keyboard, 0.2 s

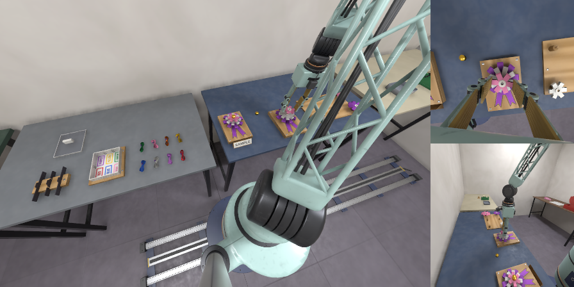R 442 594 634, 1 100 0, 100 -1 4, 63. Base. Camera 689, 0 84 54, 100 0 0

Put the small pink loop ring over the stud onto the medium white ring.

> a1 f7 s1 x4
